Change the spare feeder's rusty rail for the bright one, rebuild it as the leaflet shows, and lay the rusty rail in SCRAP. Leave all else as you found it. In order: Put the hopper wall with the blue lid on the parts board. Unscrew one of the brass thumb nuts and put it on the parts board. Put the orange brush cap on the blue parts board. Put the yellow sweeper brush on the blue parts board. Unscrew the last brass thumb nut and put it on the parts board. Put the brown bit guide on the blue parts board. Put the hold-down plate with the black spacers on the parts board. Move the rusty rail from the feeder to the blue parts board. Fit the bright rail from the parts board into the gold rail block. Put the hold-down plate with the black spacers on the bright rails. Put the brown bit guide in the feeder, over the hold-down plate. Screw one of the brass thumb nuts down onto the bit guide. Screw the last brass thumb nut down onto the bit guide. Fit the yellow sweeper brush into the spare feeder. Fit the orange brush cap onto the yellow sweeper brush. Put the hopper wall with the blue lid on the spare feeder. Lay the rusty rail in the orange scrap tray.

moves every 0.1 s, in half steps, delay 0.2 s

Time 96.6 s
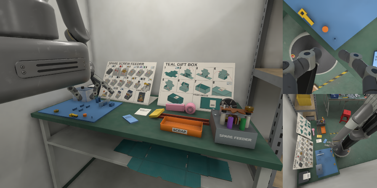C516 R434549420500600500594500533032t500472676i530625657m500527678r470624657e428392376

R593474470499568499500
R601488470499568499500
R603496469499568499500
R603498469499568499500
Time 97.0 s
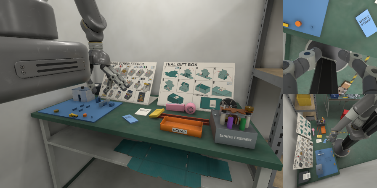C516 R454540413500600500598501480032t500472676i530625657m500527678r470624657e434386368

R601498467499568499500
R601498467500566497500
R603498469500568497500
R603498469500568500500
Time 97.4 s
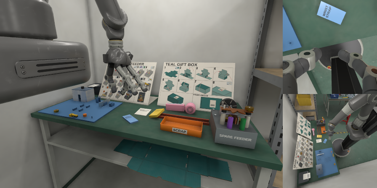C516 R480539405499600500569500428032t500472676i530625657m500527678r470624657e443387370

R603498469500568500500
R601498467499568499500
R601498467499568499500
R603498469500566497500
